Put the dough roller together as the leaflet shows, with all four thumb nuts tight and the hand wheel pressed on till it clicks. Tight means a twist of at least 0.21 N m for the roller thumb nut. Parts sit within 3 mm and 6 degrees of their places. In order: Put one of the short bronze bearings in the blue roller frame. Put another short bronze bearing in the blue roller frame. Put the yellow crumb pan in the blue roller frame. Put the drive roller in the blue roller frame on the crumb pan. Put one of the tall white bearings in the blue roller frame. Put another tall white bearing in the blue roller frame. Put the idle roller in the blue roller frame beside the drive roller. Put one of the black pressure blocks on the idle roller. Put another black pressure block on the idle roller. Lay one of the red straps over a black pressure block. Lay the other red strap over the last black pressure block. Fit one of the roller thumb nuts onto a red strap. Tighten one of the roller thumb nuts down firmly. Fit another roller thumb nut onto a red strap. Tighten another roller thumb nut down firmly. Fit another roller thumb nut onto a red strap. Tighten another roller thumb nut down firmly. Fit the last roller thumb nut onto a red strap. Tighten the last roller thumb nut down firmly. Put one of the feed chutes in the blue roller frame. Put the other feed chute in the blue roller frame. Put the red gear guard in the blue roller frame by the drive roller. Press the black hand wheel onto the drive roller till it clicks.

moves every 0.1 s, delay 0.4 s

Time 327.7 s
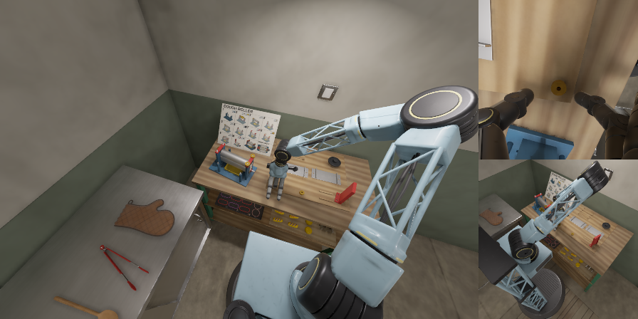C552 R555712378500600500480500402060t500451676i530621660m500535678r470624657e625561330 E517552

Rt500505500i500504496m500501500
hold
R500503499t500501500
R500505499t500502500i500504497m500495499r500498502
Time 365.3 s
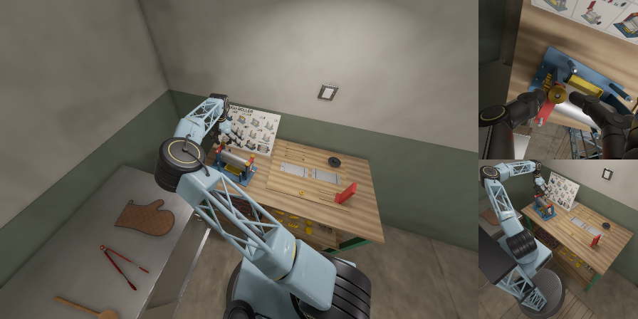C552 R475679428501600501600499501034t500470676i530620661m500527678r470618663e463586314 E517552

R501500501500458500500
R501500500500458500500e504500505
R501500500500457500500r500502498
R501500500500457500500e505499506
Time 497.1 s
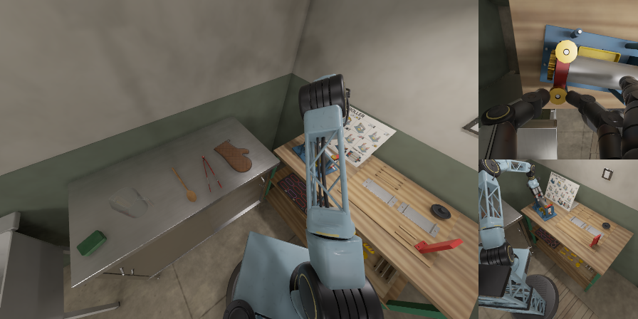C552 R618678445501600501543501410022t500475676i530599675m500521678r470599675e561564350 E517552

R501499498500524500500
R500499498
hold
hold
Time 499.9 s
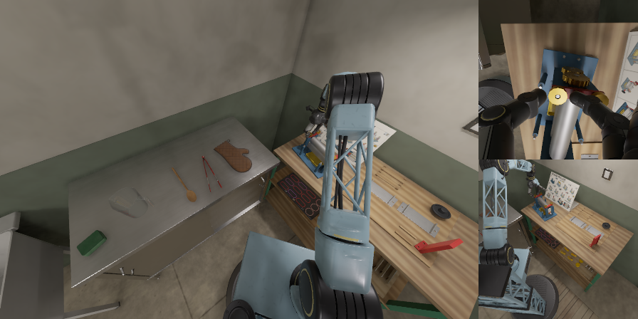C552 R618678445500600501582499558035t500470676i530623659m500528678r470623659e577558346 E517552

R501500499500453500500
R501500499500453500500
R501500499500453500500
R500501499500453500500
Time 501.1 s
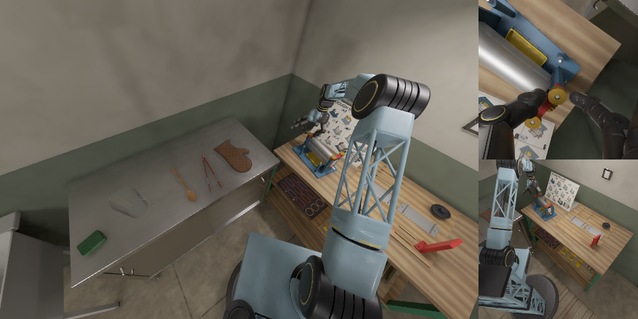C552 R618678445500600500409500541035t500470676i530623659m500528678r470625657e598558340 E517552

R501501498500455500500
R501500497500455500500
R501500498500455500500
R501500498501458501500
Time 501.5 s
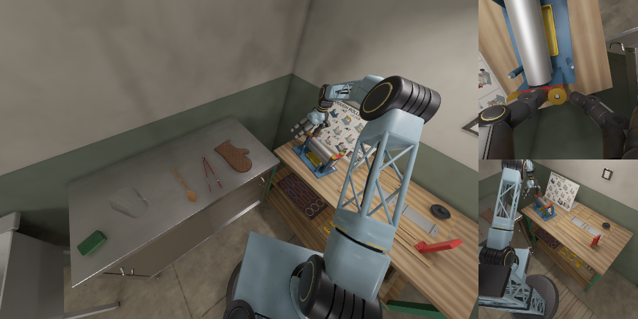C552 R618678445501600500404501472035t500470676i530623659m500528678r470625657e604559338 E517552

R501500498500463501500
R501500498500474500500
R500501498
hold
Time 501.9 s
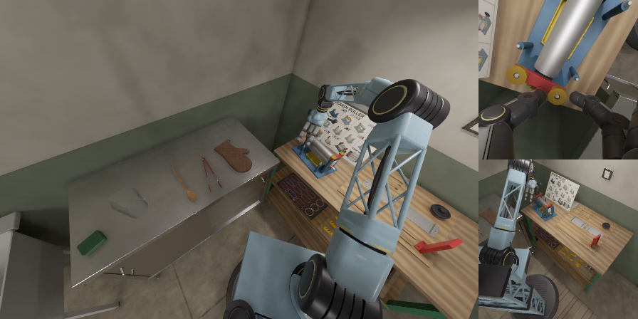C552 R617678445501600500443501418035t500470676i530623659m500528678r470625657e610561336 E517552

hold
Rt500501500i500502498
R501500499t500504500m500497500
R501500499500501500500t500505500m500496500
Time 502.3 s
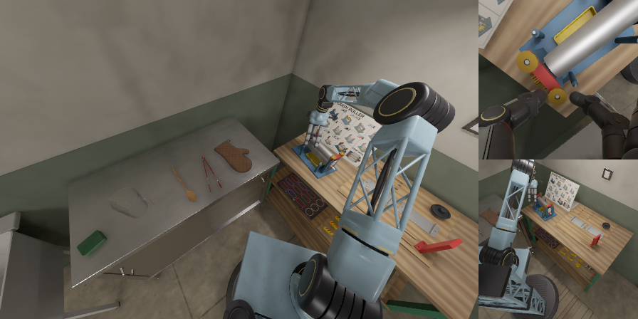C552 R618678445501600500471501404035t500470676i530623659m500528678r470625657e614563335 E517552

R501500499500502500500t500505500m500496500
R501500499500503500500t500505500m500496500
R501500498500505500500t500500499m500496501
R501500498500506500500m500496500
R501500498500512500500t500504499m500497499r500499501
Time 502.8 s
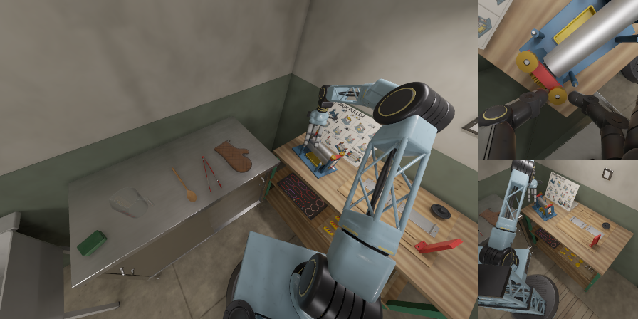C552 R618678445501600500469501405028t500473676i530622660m500525678r470625657e614563335 E517552

R501500499500520501500t500508498i500499500m500493497r500495504
R501500499500531501500t500511497i500495504m500489495r500493506
R501501499500540500500i500493506m500488495r500492506
R500500499500545500500i500494504r500492506
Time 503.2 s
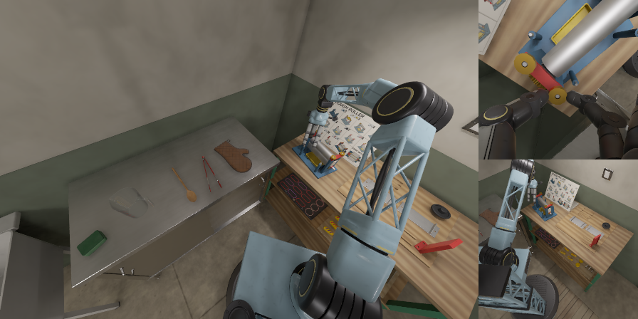C552 R618678445501600500461500408025t500473676i530622660m500522679r470625657e613562335 E517552

R501500499500546500500i500495503r500492506
R501500499500546500500i500496503m500488496r500492505
R501500499500546500500i500492505r500492505
R501500499500546500500i500493504r500492505
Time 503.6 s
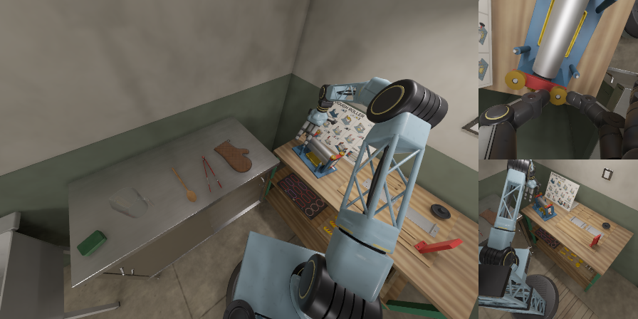C552 R618678445500600500427500431023t500476676i530614666m500522677r470618662e609561337 E517552

R501500498500546500500i500497502r500492505
R501500498500546500500i500497501r500492505
R501500499500546500500r500493504
R501500499500546500500
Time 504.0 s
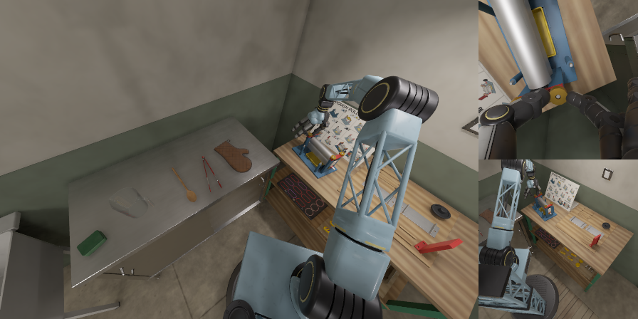C552 R618678445500600500400500494023t500476675i530608670m500522677r470608669e603560338 E517552

R501499498500546500500i500496502
R501499498500546500500i500495502
R501500499500546500500
R501500499500546500500i500496502
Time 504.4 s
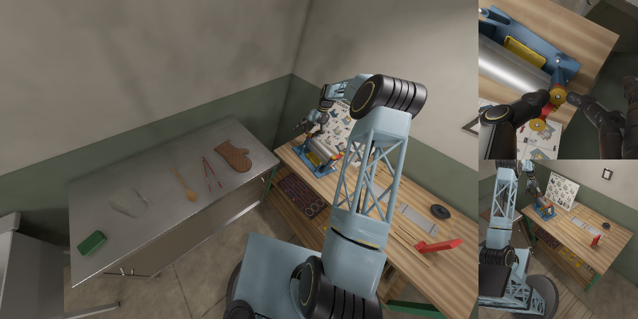C552 R618678445500600500425500566023t500476675i530601673m500522678r470598675e596558340 E517552

R501499498501546500500e474509513
R501499498501546500500
R501499498500546500500
R501500498500547500500
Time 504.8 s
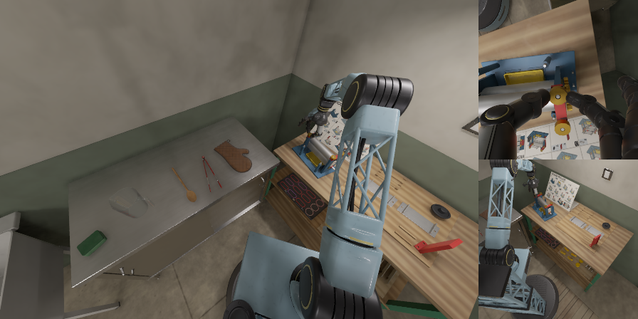C552 R618678445500600500485500599023t500476676i530596675m500522678r470597676e590558342 E517552

R501500498500547500500
R501499498500546500500
R501500498500546500500
R501499498500546500500
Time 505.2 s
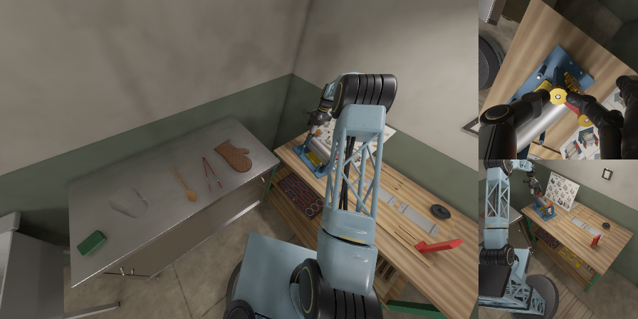C552 R618678445500600501552500585023t500476676i530595677m500522678r470597676e582558344 E517552

R501499498500546500500
R502500498500546500500
R502499498500545500500
R501499498500544500500
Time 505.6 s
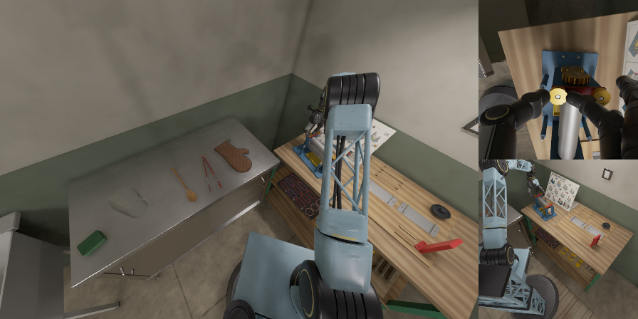C552 R618678445500600501595500532023t500476676i530595677m500522678r470597676e576559346 E517552

R501499498500544500500
R501499498500545499500
R501500498500545499500
R501499498500544500500e478520511
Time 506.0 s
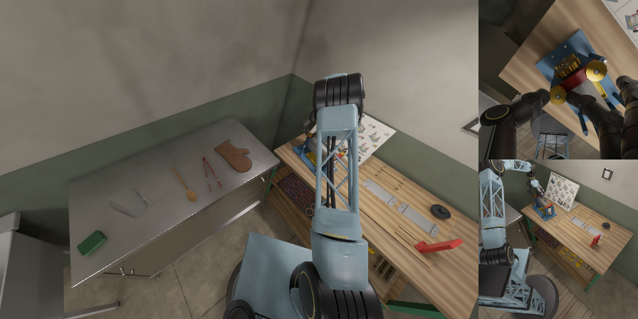C552 R618678445500600501594500465023t500476676i530595677m500522678r470597676e570561348 E517552

R501499498500544500500
R500500498500544500500
R500499498500544500500
R501499498500542500500
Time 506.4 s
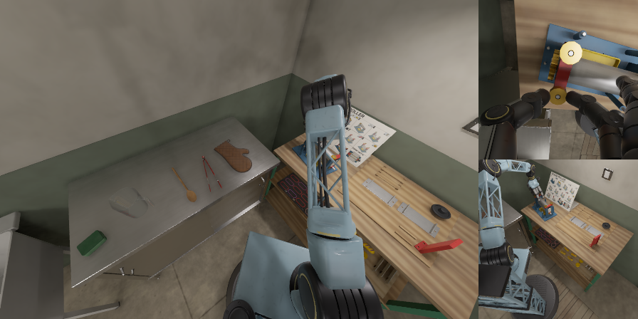C552 R618678445501600501551500414023t500476676i530595677m500522678r470597676e563564350 E517552

R500500499500537500500
R500499498500525500500
R500499498500511500500
hold
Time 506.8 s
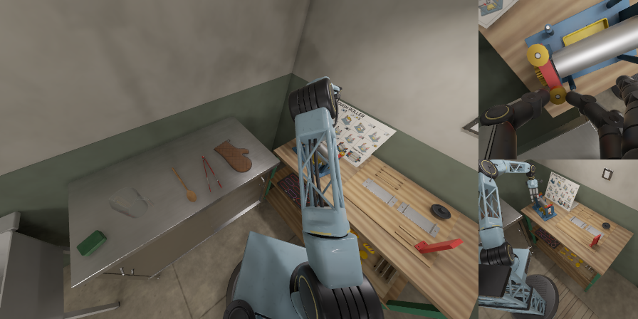C552 R618678445501600500488500401023t500475676i530595677m500522678r470597676e557568352 E517552

hold
Rt500506498m500491497
R501499498500498500500t500502499m500497499
R501499498500495500500t500499500m500501500
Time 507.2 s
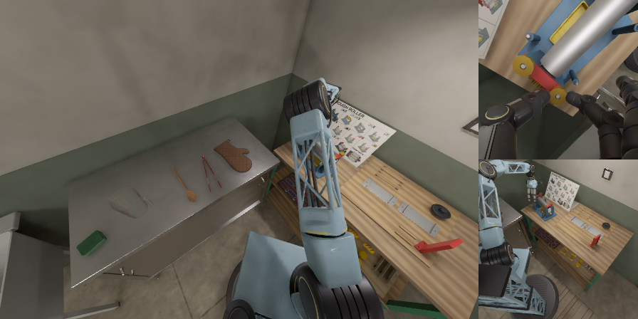C552 R617678445501600500458501409023t500475676i530595677m500522678r470597676e554570353 E517552

R501499498500489500500
R501499498500481500500t500499500m500501500
R501500498500469500500t500499500m500501500
R501500498500459501500t500497500m500503500
R502500497500456500500t500496500m500503500e506502502
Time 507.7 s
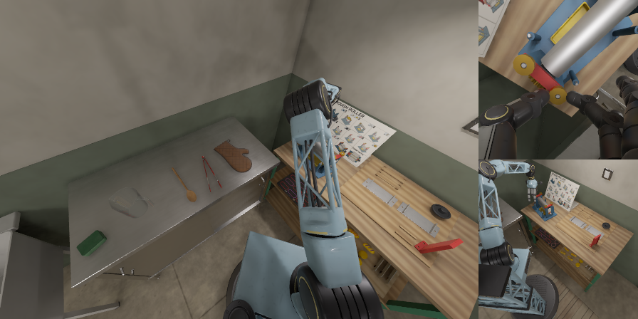C552 R618678445501600500462500408025t500474676i530595677m500523678r470597676e554570354 E517552

R502500497500456500500
R501500498500455500500t500499500i500512493m500502500r500511494
R502500499501455500500i500517491r500517490
R502500498500456501500i500520488r500516490
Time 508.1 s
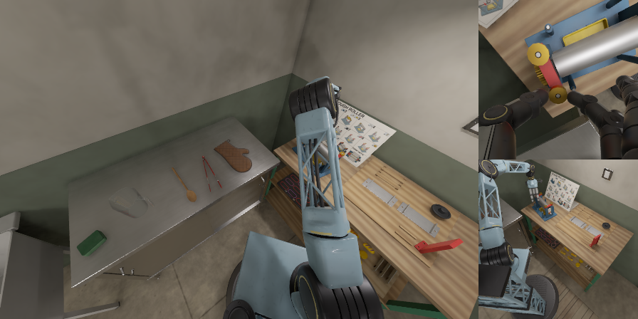C552 R618678445501600500504500400029t500472676i530595677m500525678r470597676e558567352 E517552

R501500498500456501500i500516489r500514490
R502500499500456500500i500512490r500512490
R501500498501455500500i500509493r500509492
R501500498500455500500
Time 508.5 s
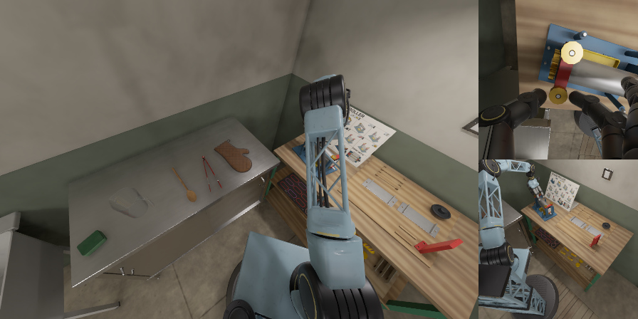C552 R618678445501600501566500425034t500470676i530605671m500527678r470606671e563563350 E517552

R502500499500456500500r500503498
R502500499500455501500e507508504
R501500498500454501500
R500500499500454500500
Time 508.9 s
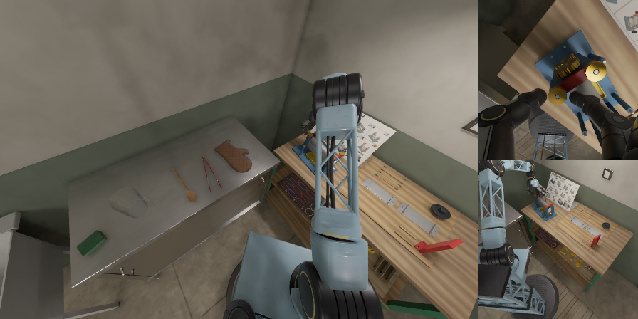C552 R618678445501600501598499482034t500470676i530622659m500527678r470622659e570560348 E517552

R501500499500454500500
R501500499500454500500
R502500499501454501500
R501500499500455501500
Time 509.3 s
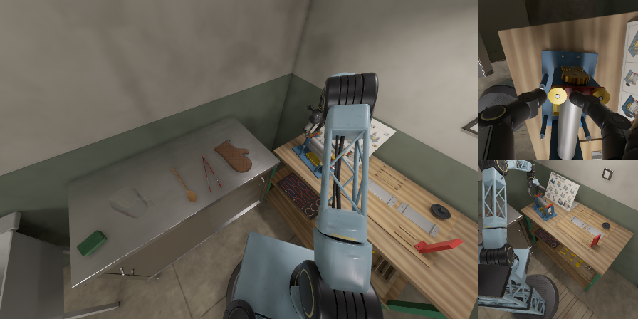C552 R618678445500600501591500540034t500470676i530624657m500527678r470625657e576559346 E517552

R501500499500461500500
R500500499500470500500
R501500498500484500500
hold
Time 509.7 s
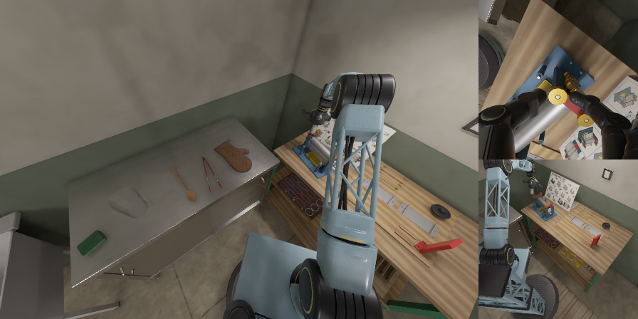C552 R618678445500600501536499593034t500470676i530624657m500527678r470625657e583558344 E517552

hold
hold
hold
Rt500501500m500499500
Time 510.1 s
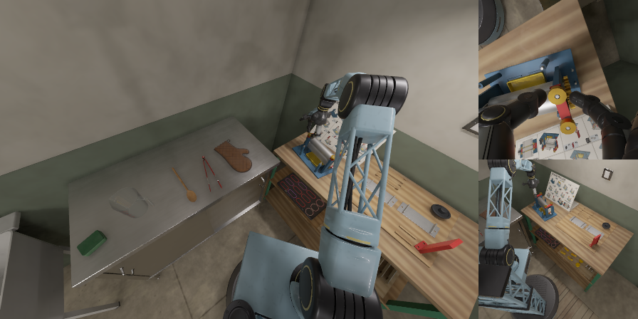C552 R618678445500600500492500600034t500470676i530624657m500527678r470625657e588558343 E517552

R500500498501501500500t500504500m500496500
R500501498501502500500t500505500m500495500
R501500499501503500500t500505500m500495500
R501500499500503500500t500501500m500495500
R501500499500504500500t500503499m500496499
R501501499500506500500t500507498i500497503m500492497r500497503
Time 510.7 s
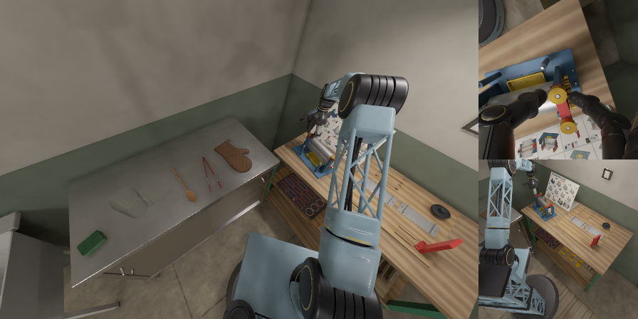C552 R618678445500600500492500600033t500470676i530624657m500527678r470625657e587558343 E517552

R501501498500513501500t500510497i500493506m500488495r500492507
R501500498500521501500i500492506r500491508
R501500498500531500500t500510497i500492506m500487496r500491507
R501500498500540500500i500492506m500488496r500492506
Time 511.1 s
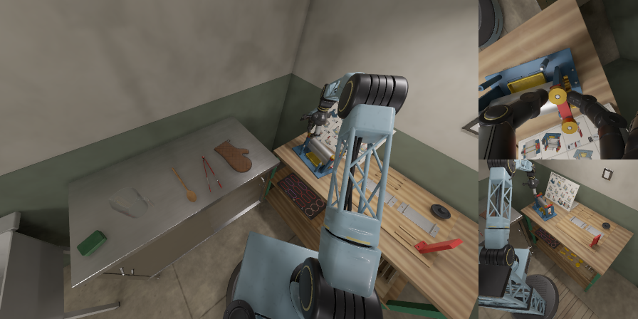C552 R618678445500600501497499600027t500473676i530624657m500523679r470625657e587557343 E517552

R500500498500545500500i500492505r500493505
R501500498500546500500i500492505r500493505
R501500498501546500500i500492505
R501500497501546500500i500492505r500498501
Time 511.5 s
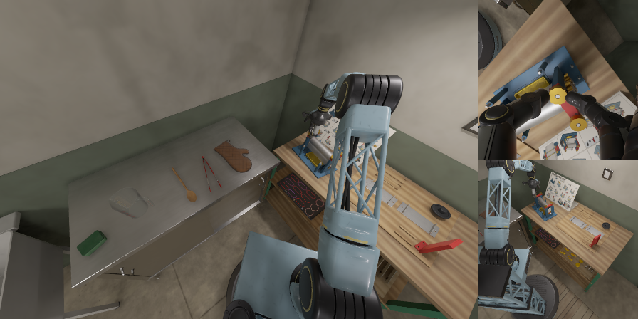C552 R618678445500600501528500596023t500475676i530616664m500521677r470615665e584558344 E517552

R501500497500546500500i500492505
R500501498500546500500
R499501501500546500500r500498501
R500502500500543500500i500499500r500496502
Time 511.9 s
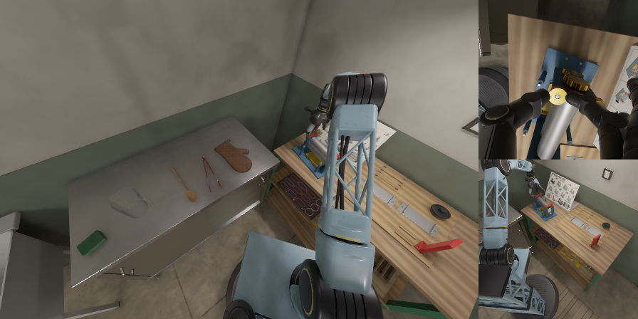C552 R618678445500600501582499557023t500475676i530606670m500522678r470608671e578558345 E517552

R500502498500537500500
R501501497500526500500r500496502e483516510
R501502499500512500500i500498501r500496502
hold
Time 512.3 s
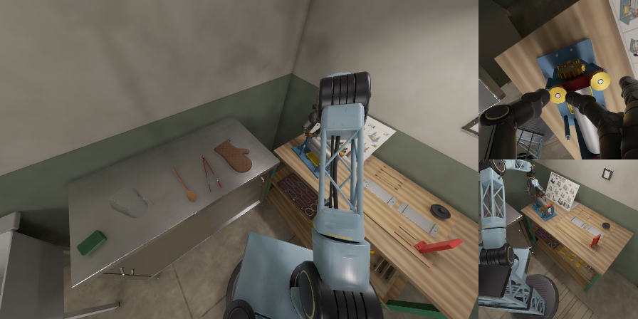C552 R618678445500600501600500492022t500476676i530599675m500521677r470606671e571560347 E517552

Ri500497501m500486496r500496502
R503502499500500500500
R501501499
hold
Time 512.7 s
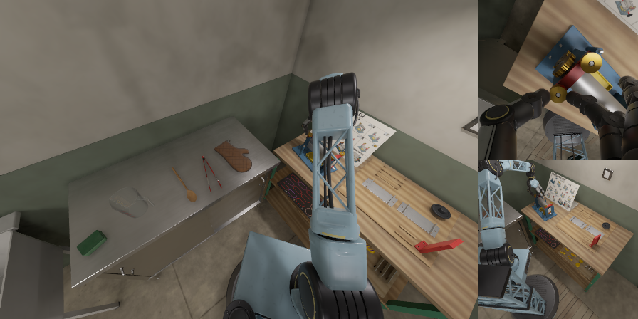C552 R618677445501600501589500455023t500476675i530598675m500522678r470601674e567561349 E517552

R501501499
Rr500498500
R500500498500500500500
Rr500498501
R501501499
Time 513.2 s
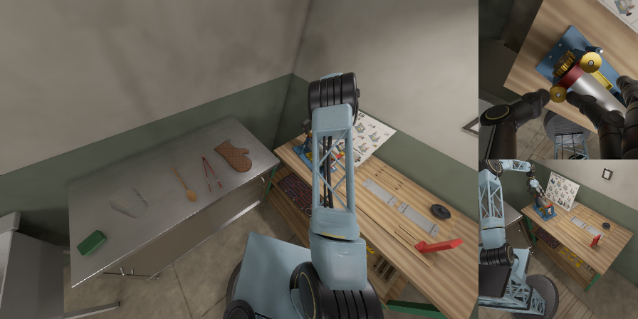C552 R618677444501600501589500454023t500476676i530595676m500522678r470598675e566561349 E517552

R501501499
R500500498
hold
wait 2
Rt500506498m500490497
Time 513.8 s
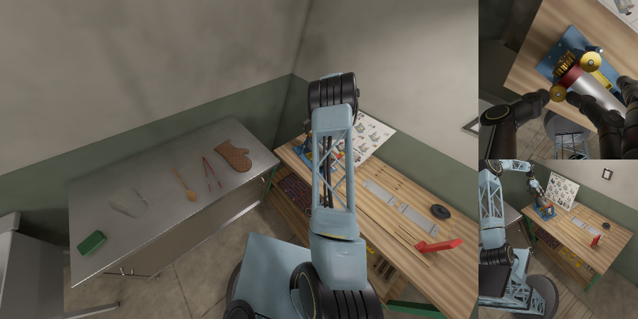C552 R618677444501600501589500454022t500476676i530595676m500522678r470595676e566561349 E517552

R501502499t500502499m500496499
R502503500t500499500m500501500
hold
R502502500t500499500
Rt500499500m500500499
Rt500497500m500502500
Rt500496500m500503500
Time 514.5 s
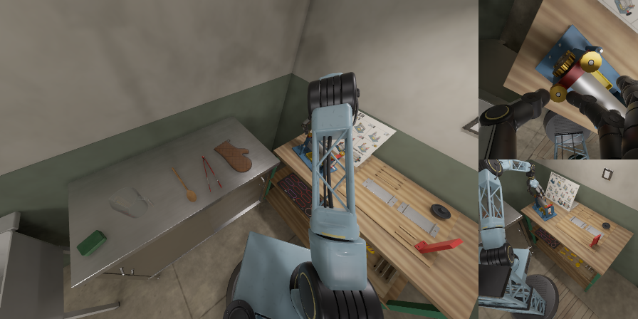C552 R618677444501600501589500454024t500475676i530595676m500523678r470595677e566561349 E517552

Rt500496500m500503500
Rt500498500i500505497r500505497
Ri500516491r500517491
Ri500520488r500517490
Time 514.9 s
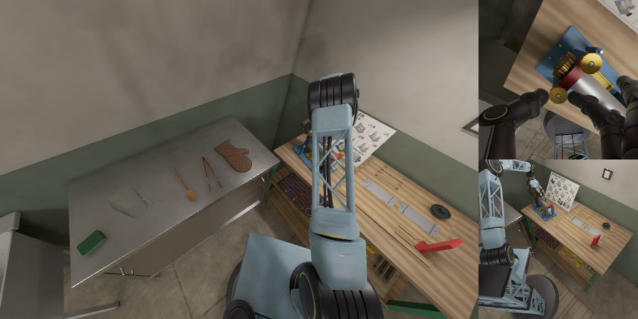C552 R618678445501600501589500454029t500473676i530595676m500525678r470595677e566562349 E517552

Ri500519488r500516490
Ri500514490r500513490
R501501498i500509493r500511491
R501503498i500506495r500508493
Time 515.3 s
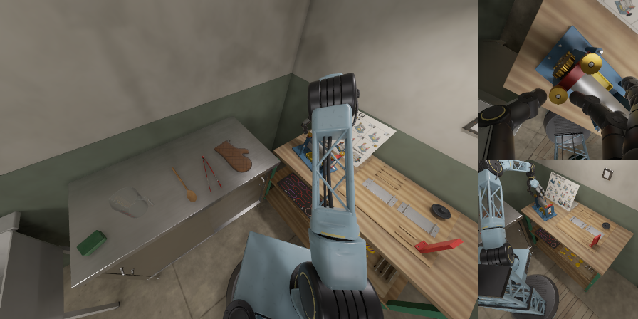C552 R618678445501600501589500454034t500470676i530605671m500528678r470606671e566562349 E517552

R501505498
R501506498
hold
hold
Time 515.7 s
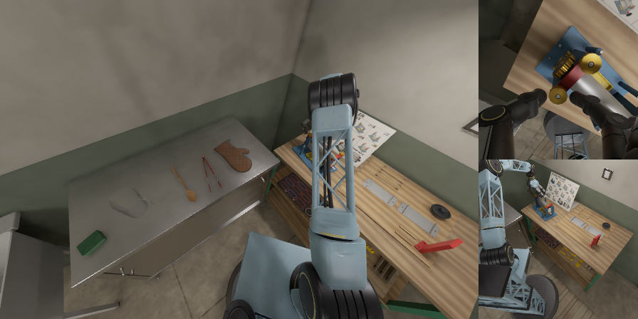C552 R618678445501600501589500454034t500470676i530621660m500528678r470620661e566562349 E517552

hold
R501500499t500503500m500497500
R501500499501501500500t500505500m500495500
R502500498501502500500
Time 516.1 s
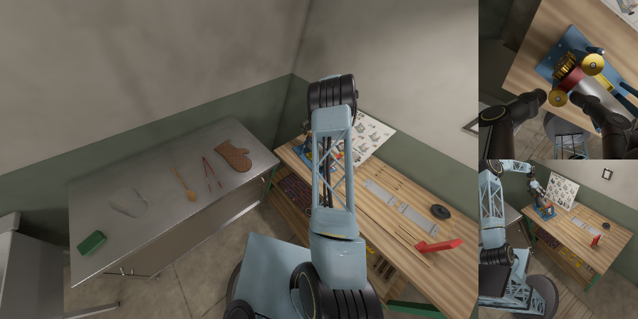C552 R618680445501600501589500454034t500470676i530624657m500528678r470624657e567562349 E517552

R502500498500503500500t500505500m500495500
R501500499500504500500t500499500m500495500
R501500499500504500500t500501500m500499500
R501500498500506500500t500509497i500497502m500488495r500498502
R500501498500508500500t500519493i500493506m500475489r500493506
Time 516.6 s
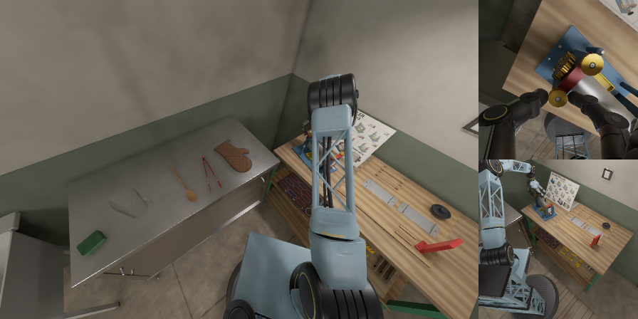C552 R618680445501600501588500453028t500473676i530624657m500524678r470624657e567562349 E517552

R500500499500511500500t500526489i500492506m500466483
R501500499500515500500t500524490i500492506m500467484r500492506
R501499498501517501500i500492506m500466484r500492506
R501499498501518501500i500492505r500492506
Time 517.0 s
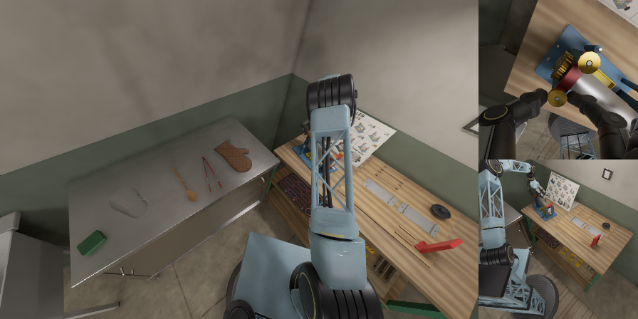C552 R618680445501600501585500447026t500473676i530623658m500522678r470624657e566563350 E517552

R501499498500518500500t500522491i500492505r500492505
R501499498500518500500i500492505r500492505
R501500498500518500500i500492505r500492505
R501500498500518500500i500492504r500492505
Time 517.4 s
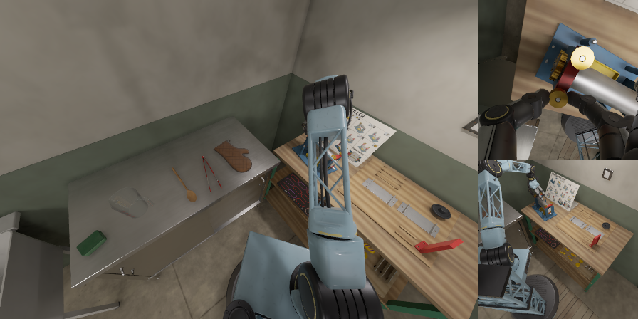C552 R618680445501600501572500431021t500476675i530614665m500521677r470615665e564564350 E517552

R501500499500516500500i500491504r500493504
R501500499500512500500
R500500498500499500500
hold
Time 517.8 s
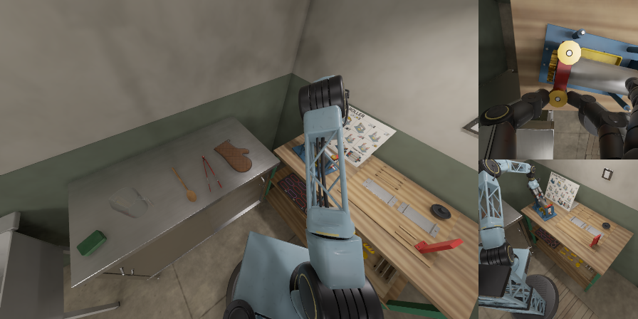C552 R618680445501600501552500414021t500476675i530604672m500521677r470605671e562565351 E517552

hold
hold
hold
Rt500519493i500499501m500471487r500499500
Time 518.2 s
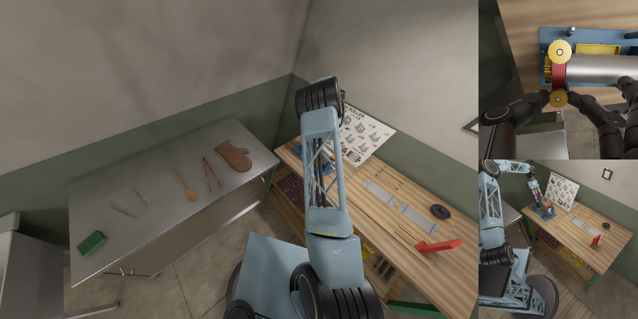C552 R618680445502600500541500409021t500476675i530596675m500521677r470598675e561566351 E517552

R501499498t500508498m500487496
Rt500499500i500500499m500500501r500501500
R500497498i500500499m500501500r500501500
R500493498
R501486497t500500499i500501500m500500499
R500473493t500498499i500503499m500501499r500501499
R497463485t500494500i500509496m500506500r500507496
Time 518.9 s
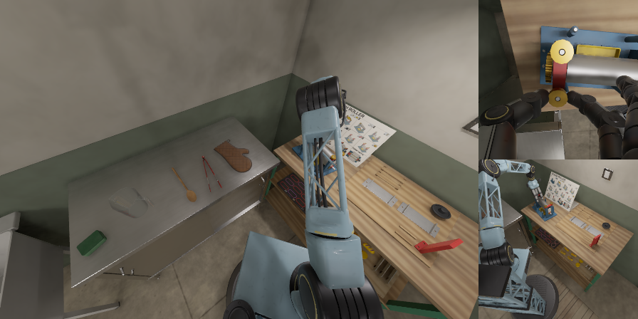C552 R618679445501600500543500410025t500474676i530594676m500522678r470599675e561566351 E517552

R492459470t500492500i500514493m500509500r500515491
R489462456t500493501i500520488r500516490
R489466453r500515490
R490471457i500512492r500512491
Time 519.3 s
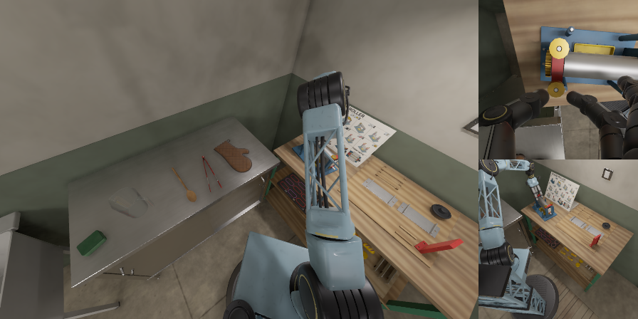C552 R617671443501600501542500409027t500473675i530597675m500524677r470599675e560562349 E517552

R493479468i500508494r500509493
R495486478i500506495
R498493488
R499497494i500503497
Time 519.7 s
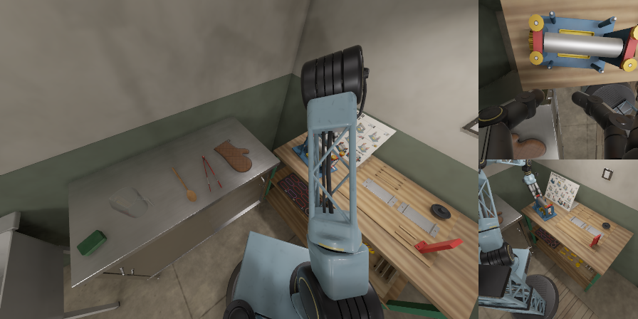C552 R612655426501600502542501409042t500466676i530617663m500532678r470617663e554543336 E517552

Rr500501499
R501500498i500504497
Ri500504496
Ri500502498
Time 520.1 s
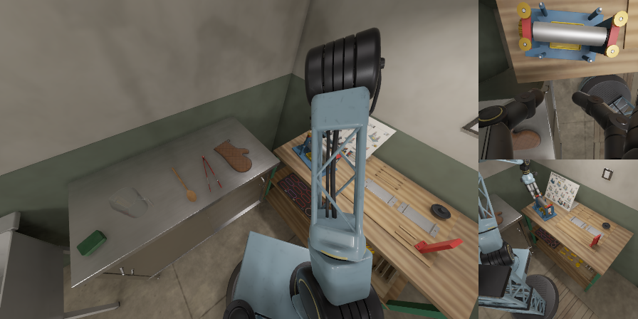C552 R610650418501600501542500409043t500466676i530622660m500532678r470624658e551535327 E517552

hold
B502500493
B505500482
B509500468
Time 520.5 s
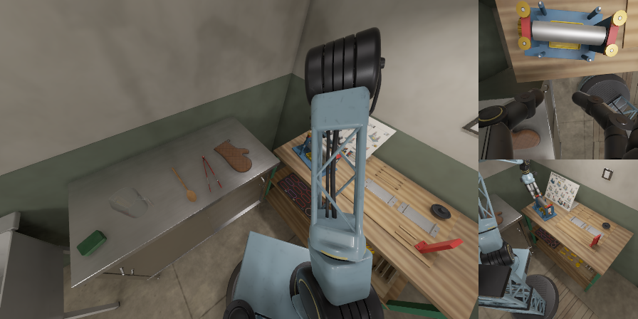C552 R610650418501600501542500409043t500466676i530624657m500532678r470625657e551535327 E517552

R504501498 B512500456
B515499446
R503500498 B518499438
B519499433
